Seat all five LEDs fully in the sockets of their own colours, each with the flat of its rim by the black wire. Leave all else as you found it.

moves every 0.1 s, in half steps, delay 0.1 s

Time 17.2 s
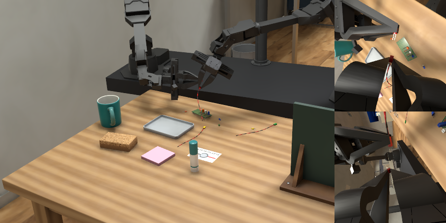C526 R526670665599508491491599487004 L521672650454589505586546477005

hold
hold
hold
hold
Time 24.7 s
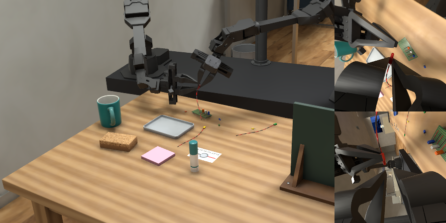C526 R524672661598506479491599487014 L520670650454589505586546477005

hold
hold
R496458501492500497500 L509446486495502504500
R497464499 L525428471489504498500
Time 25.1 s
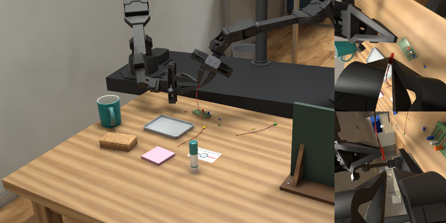C526 R524672662598506479492599487014 L520670650454589505586546477005

L549430449479502489500
L566440433469500482500
L584464418472504479500
L596498411482510475500
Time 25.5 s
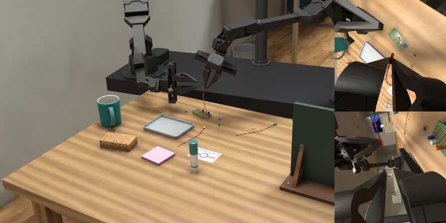C526 R524672662598505479492599487014 L527670643465594497590533471005

L595548412494514464500
L582584423504512455500
L561604453506508459500
L540614482507506467500
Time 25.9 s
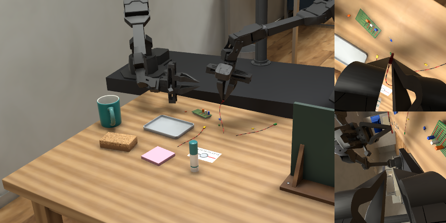C526 R524672662598505479492599487014 L541680631485599496592512464005

L519566510502502489500
L511526528500500500500
L505502535498500507500
L502490533
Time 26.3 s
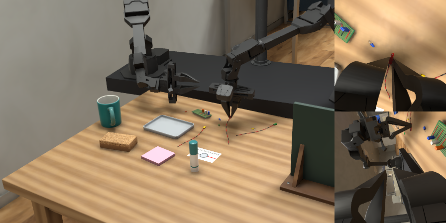C526 R524672662598505479492599487014 L546693632496600499593503463005

L498474522
L494462511495500510510
hold
hold
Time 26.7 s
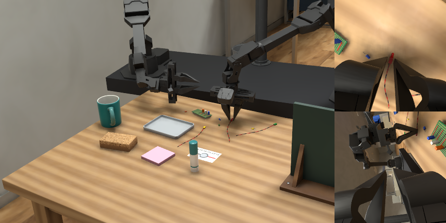C526 R524672662598505479492599487014 L547697635496600499593503463015

hold
hold
hold
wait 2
R495478498481492505500 L490438502497504514500
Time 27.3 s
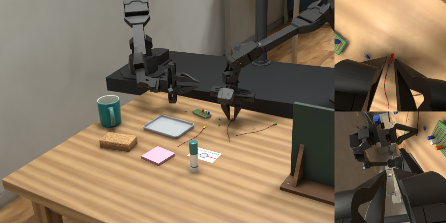C526 R524672662598505479492599487014 L547697635497600498593503463015

R492488497465480514500 L491422504494510517500
R488492496443466524500 L498408507492520524500
R483500496428454530500 L510402513488532530500
R482502498418444532500 L521406520485544534500
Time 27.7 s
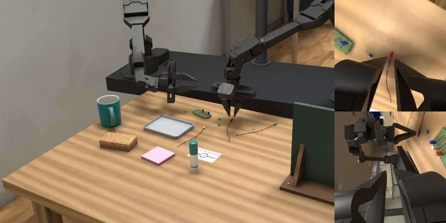C526 R523672663599511489486594468014 L547693636492600497590506457015

R480502499415438531500 L526412524483552534500
R480502499414434527500 L534422527481556533500
R481502501414430523500 L539434528477558530500
R483500500415426520500 L541442529477560524500
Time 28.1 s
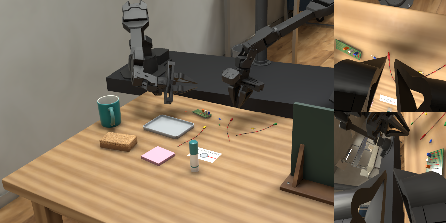C526 R520674663594530516493563422014 L554685639476597493570512430015

R484498502418424517500 L542446531477560518500
R486498503420422514500 L544452530477560513500
R486498503423418511500 L544458530478562511500
R487498505425416510500 L546462529480562510500
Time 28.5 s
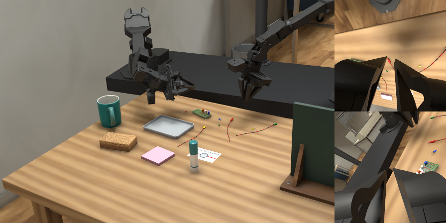C526 R517676664582547533521529407014 L560683643470595492547507412015

R486492508428412509500 L546466531484562508500
R486474514426410507500 L546468529484560508500
R486456518427408505500 L545472528487558510500
R485456523431404505500 L540474525490552513500
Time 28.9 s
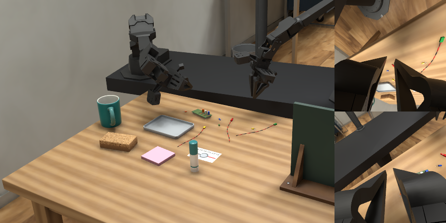C526 R514676666557568546567493427014 L569682648468594495509498400015

R483462524436402506500 L536476520492544514500
R482466520440400506500 L529476514493534516500
R482464515445400506500 L522478513493528516500
R484458508446398506500 L518480512492524514500
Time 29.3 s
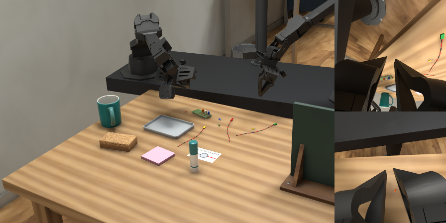C526 R511679669533581549593481469014 L574682651464593500488495401015

R486456503451396506500 L513480512494518513500
R489458500456394508500 L507480508495512510500
R492460495461394511500
R494460490467392515500
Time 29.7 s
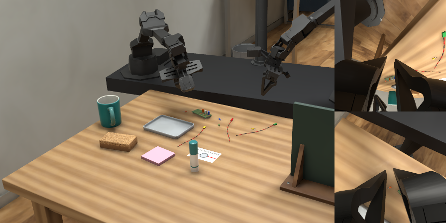C526 R508680670503591542594484529014 L576682653462592502478493403015

R494460485470392516500
R495460487476392520500
R495460491478392521500
R495460498482394526500
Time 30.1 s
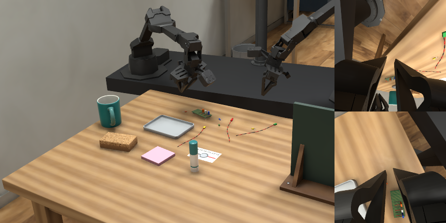C526 R507681669474593526562496579014 L576682653462592502478493403015

R494460502486394529500
R493462505488402530500
R493462505493410531500
R493462505493428526500
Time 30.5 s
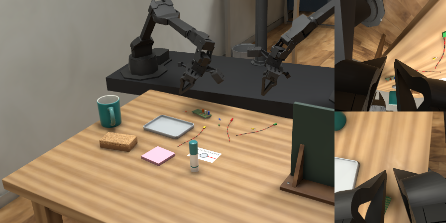C526 R505683670448586500504503600014 L576682653462592502478493403015

R496462501493446520500
R498460501491466510500
R501458497491482504500
hold
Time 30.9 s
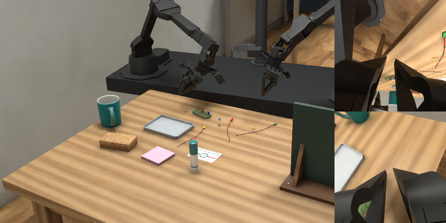C526 R505684671441580488481500598014 L576682653462592502478493403015

hold
R518476480495498498503 L497480499
R536494465496500500500 L497482499498500505500
R551510448498500501500 L497484497
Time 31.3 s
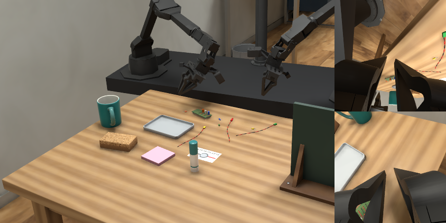C526 R505682669441580487479501598017 L576682653462592502478492403015

R556528444
R549528449
R539524461
R525512475
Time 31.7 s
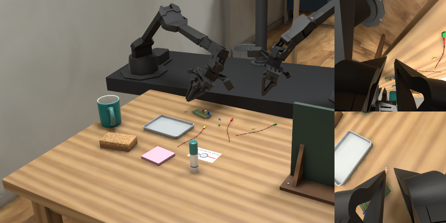C526 R513688662440579488480500598017 L576682653462592501477492403015

R514500486
hold
hold
hold
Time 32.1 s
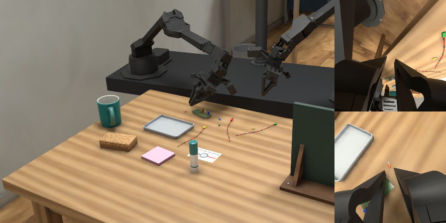C526 R514690660440579488480500598017 L576682653462592501477492403015

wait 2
R502468493486516486500
R499454492477532473500
R494452490469556458500
R489446487465572447483
R488444485462584442500
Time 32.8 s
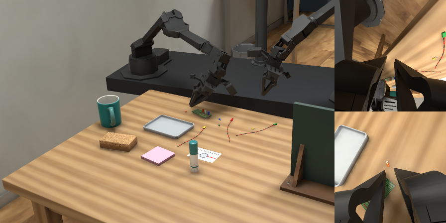C526 R514692660445583491494507600017 L576682653462592501477492403015

R488448485464590441500
R488452485467594442500
R488452485469596443500
R486452486472598444500
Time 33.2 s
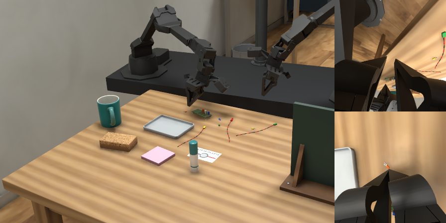C526 R512692659467594498544517588000 L576682653462592501477492403015

R486450486475598447500
R487452488479592452500
R489452489483584455500
R491452488486570463500
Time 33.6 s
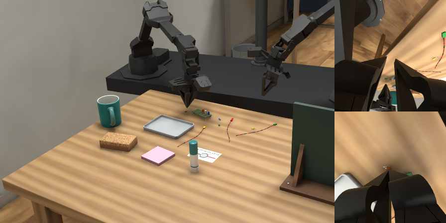C526 R510692658492600500586507551000 L576682653462592501477492403015

R494452490487554471500
R498450488488532479500
R501450491489516487500
hold
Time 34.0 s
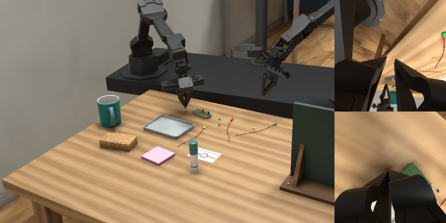C526 R509693658506600498598495520000 L576682653462592501477492403015

hold
R501448491
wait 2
R503456497488500496500
R505466502488498496500
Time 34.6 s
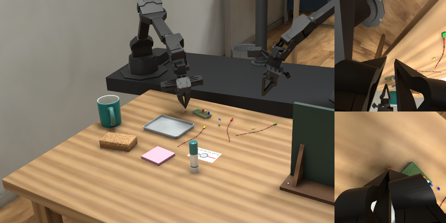C526 R509693658507600498598493518000 L576682653462592501477492403015

R504490505492496497500
R505508507497496499500
R503506503
R504500500
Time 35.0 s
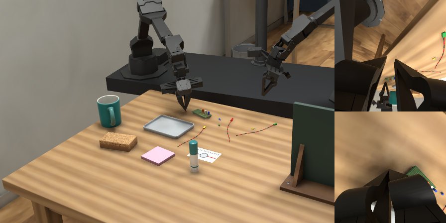C526 R508696659507600497598493519000 L576682653462592501477492403015

R504496494497500499500
R503492486
R503492480
R503492475
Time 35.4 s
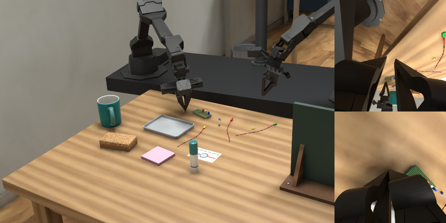C526 R509696659507600497598493519000 L576682653462592501477492403015

R503492475
R501492476
R501492480
hold
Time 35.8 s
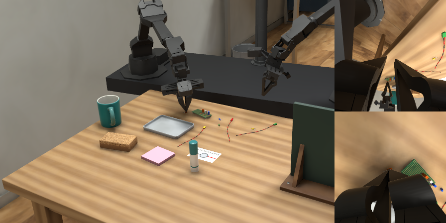C526 R509696656507600497598493519000 L576682653462592501477492403015

hold
hold
hold
hold
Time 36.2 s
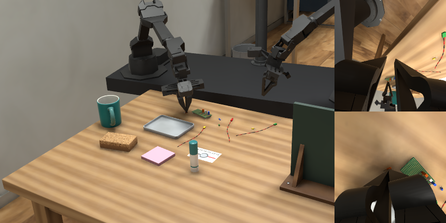C526 R509696655507600497598493519000 L576682653462592501477492403015

R500480494498486505500
R502470495499468513516
R507468495499442526500
R512472498502422533500
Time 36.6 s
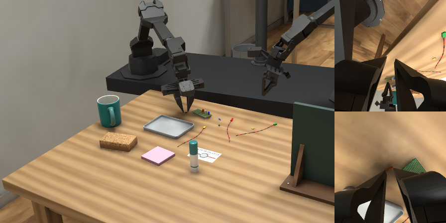C526 R509694655502600498595499533016 L576682653462592501477492403015

R515480501505408541500
R513486501508402544500
R511488502512402547500
R511488500514404548500
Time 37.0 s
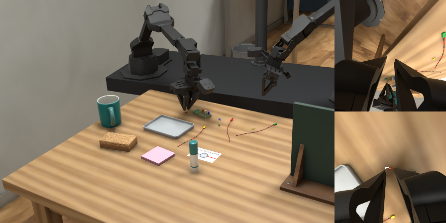C526 R510694656482598499569513571016 L576682653462592501477492403015

R511486500520406550500
R511486500522408551500
R511486500524414551500
R510486498523424547500
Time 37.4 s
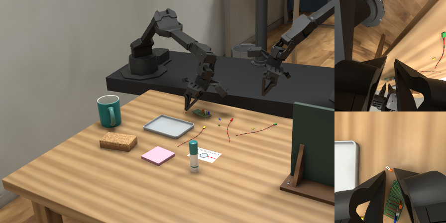C526 R511694657458590496520514597016 L576682653462592501477492403015

R506488500520438540500
R504490500514454531500
R503490501508472521500
hold
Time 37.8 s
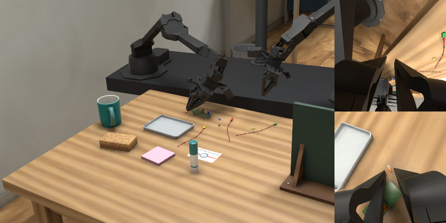C526 R512694657442581489484503599016 L576682653462592501477492403015

R499492503502494506500
hold
hold
hold
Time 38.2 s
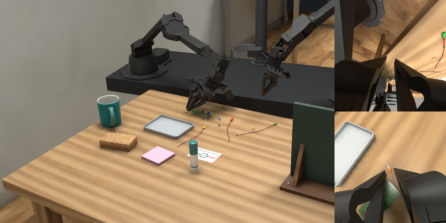C526 R512694657440579488480500598016 L576682653462592501477492403015

hold
R500472496495480498500
R502456493490464497500
R499446487487462494500
R494442485486472492500
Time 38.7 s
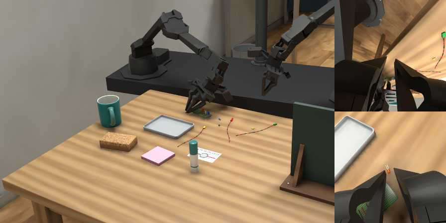C526 R511696658441579483471498596016 L576682653462592501477492403015

hold
R496450489
hold
hold
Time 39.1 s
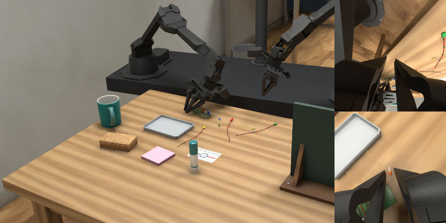C526 R510695657443579477462500593016 L576682653462592501477492403015

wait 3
R499472492493498498496
R498494494496498501500
R496500495
R499502496498498501500
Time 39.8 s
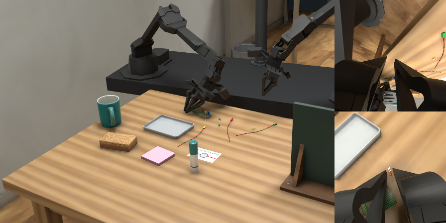C526 R510696657443579476462500592012 L576682653462592501477492403015

hold
hold
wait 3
R499500498500500500488
hold
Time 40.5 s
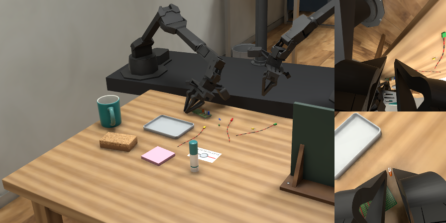C526 R510696657443578476461500592012 L576682653462592501477492403015

hold
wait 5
R508450493481510495500
R515408488463524488500
R521392488443542481500
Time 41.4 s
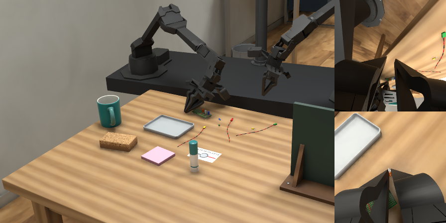C526 R510696657443578476462501593004 L577682653462592501477492403015

R527384485426554475500
R530390484415560469500
R531402486412562466500
R530414488412560461500
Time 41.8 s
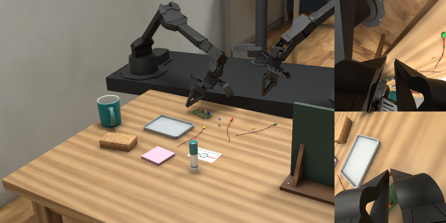C526 R512689656441574469490532594004 L577682653462592501477492403015

R531420490413558459500
R529424491412558457500
R528426489413556452500 L493482498502496506484
R529430491414554450500 L481482496508484503500
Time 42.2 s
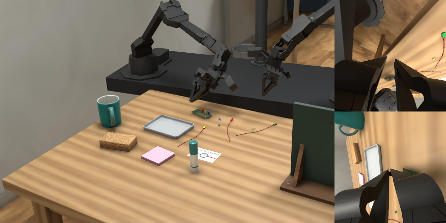C526 R516684655441569457529567568004 L577682653462592501477492403015

R529432491413552446500 L469484491518466502500
R529432491414548443500 L452484487532442498500
R529434491414546439500 L440488483543424494500
R529434493415544436500 L433490481550414491500
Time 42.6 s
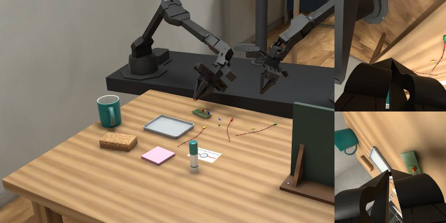C526 R519682654442562447562576521004 L574681652462592503492500400000

R529436493416544434500 L430492480554410490500
R530438495419540430500 L428494481554408490500
R530440495421538428500 L427496483555406487500
R528440495426532430500 L426496486554408485500
